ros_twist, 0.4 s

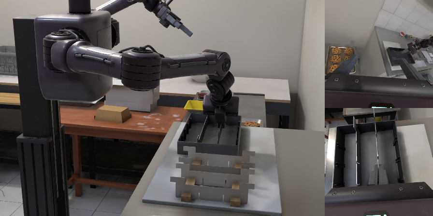R 525 11 69, 3 57 -82, 100 -4 0, 1. L 340 482 323, 73 -47 -50, -31 -87 38, 110. Base. Camera 561 -1433 554, -15 95 -29, 99 16 0

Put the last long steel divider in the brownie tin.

right_twist: {linear: {x: 0.000, y: 0.000, z: -0.025}, angular: {x: 0.00, y: 0.00, z: 0.00}}
right_gripper: {position: 0.000}
left_twist: {linear: {x: 0.000, y: 0.000, z: 0.000}, angular: {x: 0.00, y: 0.00, z: 0.00}}
left_gripper: {position: 0.110}
cmd_vel: {linear: {x: 0.000, y: 0.000}, angular: {z: 0.000}}
